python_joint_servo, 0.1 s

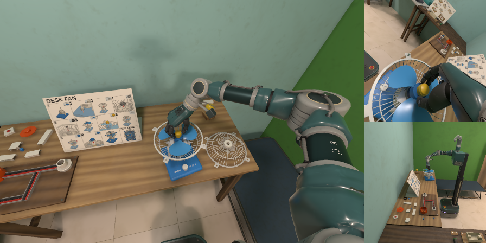R joints 81 44 -94 90 118 -61 -68, 511 -75 207, 0 1 -100, -21 98 1, 32, tips 15 23 124, 24 71 125, 6 70 125, -10 41 65, -21 39 59. Torso joints 806. Base. Camera 130 -20 725, 65 -12 -75, -19 -98 0
arm.servo_j([1.408, 0.764, -1.639, 1.564, 2.055, -1.071, -1.179])
arm.gripper.move(0.032)
arm.move_thumb(0.015, 0.023, 0.124)
arm.move_index(0.024, 0.071, 0.125)
arm.move_middle(0.006, 0.070, 0.125)
arm.move_ring(-0.010, 0.041, 0.065)
arm.move_little(-0.021, 0.039, 0.059)
torso.move(0.806)
base.move(0.000, 0.000, 0.000)

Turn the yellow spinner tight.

arm.servo_j([1.391, 0.612, -1.592, 1.361, 2.103, -1.415, -1.627])
arm.move_middle(0.007, 0.070, 0.125)
arm.move_ring(-0.010, 0.040, 0.066)
